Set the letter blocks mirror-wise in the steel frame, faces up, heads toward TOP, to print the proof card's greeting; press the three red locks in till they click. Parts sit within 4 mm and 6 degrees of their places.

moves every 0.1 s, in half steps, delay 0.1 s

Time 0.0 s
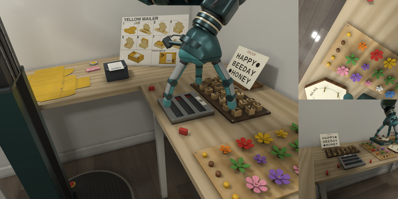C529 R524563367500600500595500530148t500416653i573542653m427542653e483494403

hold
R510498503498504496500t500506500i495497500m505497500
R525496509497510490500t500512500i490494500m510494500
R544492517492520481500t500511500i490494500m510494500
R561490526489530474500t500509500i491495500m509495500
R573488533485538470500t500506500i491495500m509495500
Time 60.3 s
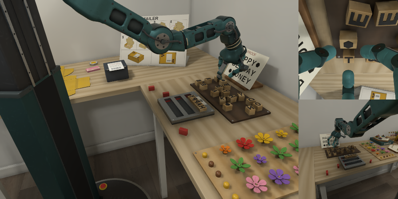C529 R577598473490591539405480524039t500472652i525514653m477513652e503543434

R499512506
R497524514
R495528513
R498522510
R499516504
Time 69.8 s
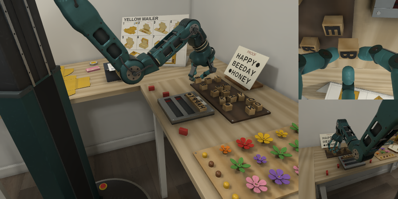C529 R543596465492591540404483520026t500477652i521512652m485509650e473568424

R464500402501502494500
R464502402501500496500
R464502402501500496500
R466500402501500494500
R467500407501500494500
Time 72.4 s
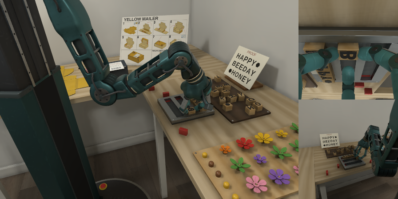C529 R528604419489591539405479522027t500476652i521512652m485509650e458574409

R496498501t500498500i502501500m498501500
Rt500498500i502501500m497502500
Rm498501500
Rt500499499
hold
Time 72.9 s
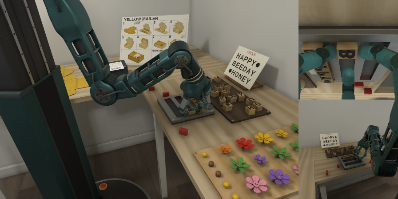C529 R528604419490591539405480522033t500473652i523513652m482510650e457574409

hold
R500494500
R500486502t500501500
R503474505m498501501
R507466514t500500501m496502502
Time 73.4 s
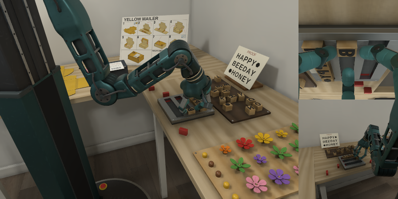C529 R528602419490591539405480522033t500473651i523513652m482510650e458574409

R520472537500498500500i501500500m495503502
R531486562
R542496581m497502501
R548500588500498500500
R549500593
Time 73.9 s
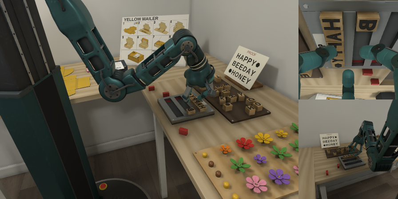C529 R535598433489591539404480521038t500472652i524514652m477513652e467571414

R549500593500498500500
R549500595
R548500590500498498500
R540500578500498498500
R534500567502498498500
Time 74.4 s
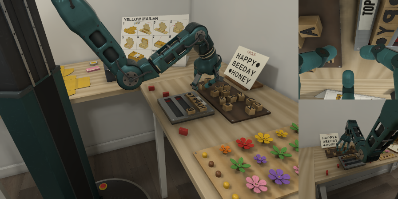C529 R547598456488592538404479519038t500472652i524514652m476514652e479565423

R526500551502498498500
R519500535
R510500519
R503500507500500500500
hold
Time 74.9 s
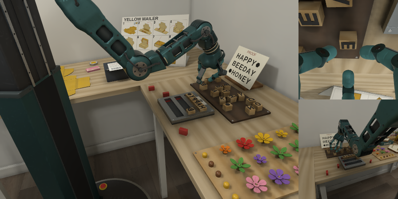C529 R552598467488591539404480518038t500472652i524514652m476514652e483562427

hold
hold
R497510505
R495522511
R493528513
R496524509
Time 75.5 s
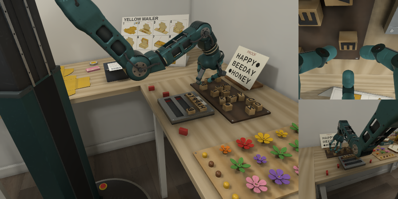C529 R552601468488591539404479518038t500472652i524514652m476514652e482563428

R497516505
R500512502t500503500i498499500m502499500
Rt500505500i496498500m504498500
R500504500
Rt500503499i496498499m504498499
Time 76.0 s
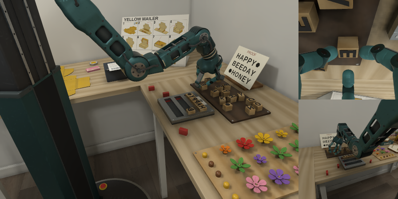C529 R551604469488591539404479518033t500476653i522513652m479512652e481563428

Rt500504498i495497498m505497498
hold
Rt500505499i494497498m504498499
Rt500504499
hold
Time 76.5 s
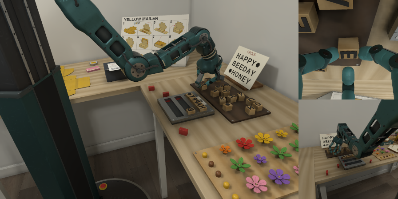C529 R551604469488591539404479518027t500477652i521512652m484509651e481563428

R500498500
R500492500
R500482498
R499468496500500498500
R492460488
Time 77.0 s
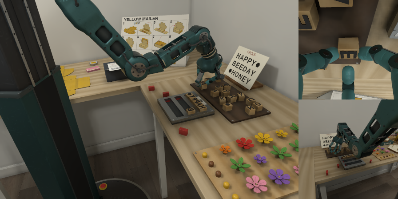C529 R551602469488591539404480518026t500477652i521512652m485509651e481563428

R479466467501502496500
R464482441501502494500
R454494422501502494500
R449498415501502494500
R450500413503502495500
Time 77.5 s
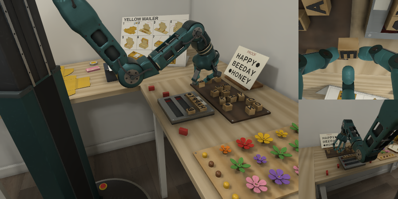C529 R544596456493591540403484519026t500477652i521512652m485509651e471569420

R449500415503502495500
R449500415501502494500
R451502417501502494500
R457502427501502496500
R464502439501502496500
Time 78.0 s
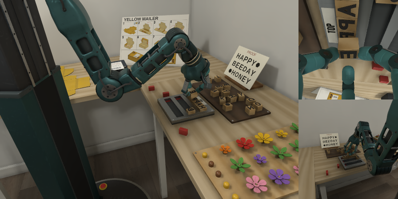C529 R531596434499591542403489521026t500477652i521512652m485509651e456575412

R473506455501500496500
R482508469
R491506486500500498500
R497502495
hold
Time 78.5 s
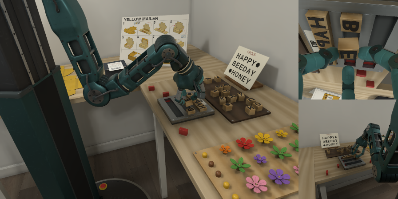C529 R526597426502590543403492522026t500477652i521512652m485509651e450576411

hold
R502514498500502502500
R503524497
R500526498500502502500
R500516500
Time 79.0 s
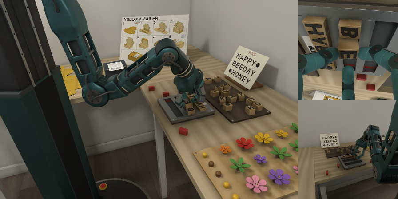C529 R526601425502591543403491523026t500477652i521512652m485509651e449576411

R498508500
R496504499
R497504497500500502500
R500506498498500508500
R507510497494500517500
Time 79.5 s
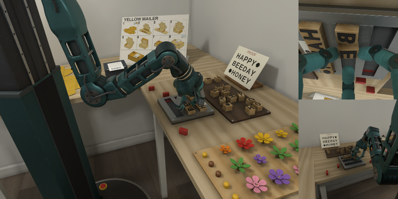C529 R526603425500591542403489523026t500477652i520512652m485509651e449576411

R509510498493500523500t500503499i496498499
R506506499496500518500t500501500i499499500
R500502500t500499500i501500500
Rt500499500i501501500m499501500
R496500499t500498500i502501500m498501500
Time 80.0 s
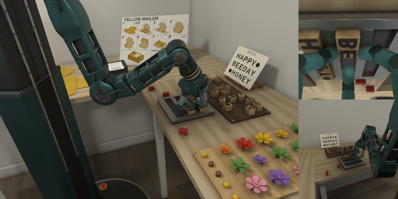C529 R527604425490591540405479523028t500475653i521512653m485509651e456575411

R498500500t500498500i503501500m497502500
Rt500498499m497502500
Rt500498499
hold
hold
R500494500t500499500
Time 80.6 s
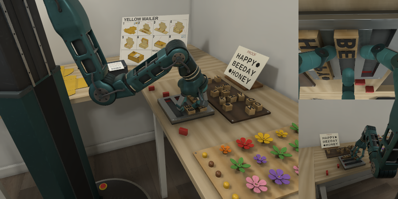C529 R526604425490591539405479523035t500472652i524514653m481511651e456575411

R500486502500504500500
R505474505500516500500t500500501m498501501
R512466511500532500500m496502501
R531472527500546500500t500501500m496502501
R550486544500556500500m496502501
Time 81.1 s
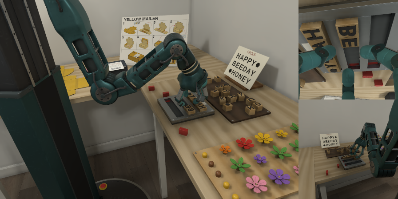C529 R529598427498591541412479542037t500472653i524514653m479512651e458574412

R567496560500566500500
R576500566498570500500
R579502569498574500500
R579500569500576500500
R577500568500578498500
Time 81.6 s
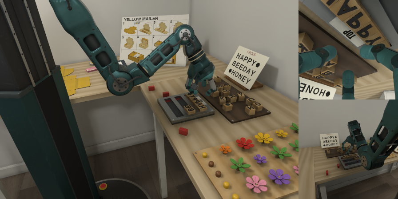C529 R549598443521592534452480586038t500472652i524514653m476514652e471570422

R574500565500574498500
R565500557500568500500
R557498547500564500500
R543500536500554500500
R529500525500544498500
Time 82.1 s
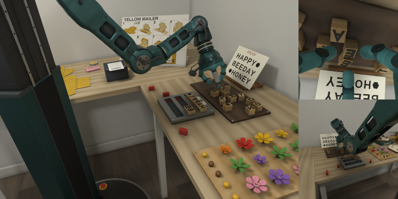C529 R565598457537592516507480598038t500472652i524514653m476514652e487557436

R516500512500526500500
hold
R500500500500500500500
hold
R500502500t500502500i498499500m502499500
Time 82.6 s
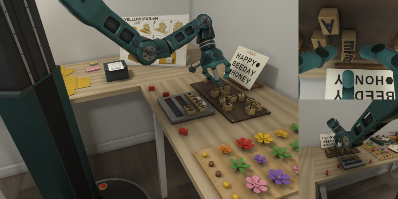C529 R567598458539592511518480596038t500472652i524514653m476514652e490553439

R505510503i496498498m503498499
R511520505t500504499i494496498m505497498
R513524505t500500501i499499500m501500500
R510524502t500503499i496498499m503498499
R504518501t500500501i502501501m498501501
